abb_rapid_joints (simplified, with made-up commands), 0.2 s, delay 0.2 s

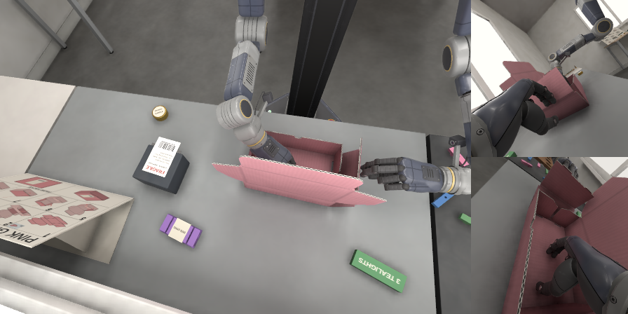R joints -6 16 -1 77 34 -77 -67, 463 -49 17, 1 1 -100, 33 94 1, 64, tips 16 5 124, 24 85 126, 6 83 125, -10 41 64, -21 40 58. L joints 50 32 -44 43 103 -99 -112, 452 192 71, 10 -73 -68, -9 67 -73, 26, tips 14 -24 124, 26 -64 126, 5 -68 127, -10 -41 63, -22 -40 57. Torso joints 658. Base. Camera 713 -28 682, -34 -21 -92, -28 95 -11
T_ROB_R: MoveAbsJ [-6.4,16.0,-1.0,77.2,34.5,-76.5,-66.8], v10, fine, tool0;
T_ROB_R: g_MoveTo 63.7;
T_ROB_R: Set_thumb [16.3,5.3,123.7];
T_ROB_R: Set_index [24.1,84.7,125.5];
T_ROB_R: Set_middle [6.1,83.2,125.0];
T_ROB_R: Set_ring [-9.8,40.7,64.5];
T_ROB_R: Set_little [-20.9,39.6,58.3];
T_ROB_L: MoveAbsJ [49.8,32.1,-43.7,43.3,103.4,-98.9,-112.1], v10, fine, tool0;
T_ROB_L: g_MoveTo 26.4;
T_ROB_L: Set_thumb [14.5,-24.5,123.7];
T_ROB_L: Set_index [25.7,-63.9,126.4];
T_ROB_L: Set_middle [5.2,-67.7,126.7];
T_ROB_L: Set_ring [-9.9,-41.1,62.8];
T_ROB_L: Set_little [-21.7,-39.9,56.6];
Set_torso [658.4];
Set_base [0.0,0.0,0.0];

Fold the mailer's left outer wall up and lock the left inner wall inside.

T_ROB_R: MoveAbsJ [-6.4,15.5,-0.9,75.1,34.7,-75.0,-68.4], v50, fine, tool0;
T_ROB_R: g_MoveTo 61.1;
T_ROB_R: Set_thumb [15.1,8.3,124.2];
T_ROB_R: Set_index [23.2,84.4,125.1];
T_ROB_R: Set_middle [6.2,84.2,125.1];
T_ROB_R: Set_ring [-9.8,40.7,64.2];
T_ROB_R: Set_little [-20.6,39.6,58.4];
T_ROB_L: MoveAbsJ [46.5,32.0,-46.4,50.2,104.8,-96.6,-106.4], v150, fine, tool0;
T_ROB_L: g_MoveTo 51.5;
T_ROB_L: Set_thumb [14.5,-13.7,123.6];
T_ROB_L: Set_index [23.0,-84.5,124.1];
T_ROB_L: Set_middle [5.8,-78.5,126.0];
T_ROB_L: Set_ring [-9.9,-41.0,65.4];
T_ROB_L: Set_little [-21.7,-39.9,59.1];
